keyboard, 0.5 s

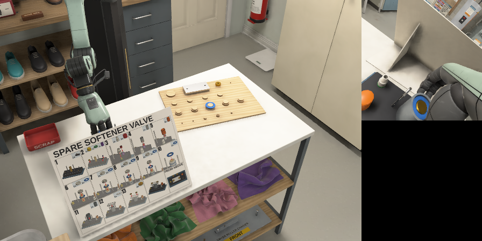R -296 921 978, 0 100 0, 48 0 -88, 57, tips 20 17 149, 31 93 150, 8 94 150, -13 48 79. Base. Camera 1042, -1 66 75, 100 1 0

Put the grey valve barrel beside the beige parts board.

> r9 x22 thumb 2 19 -4 index -1 -7 -2 middle 0 -8 -3 ring 0 0 -4
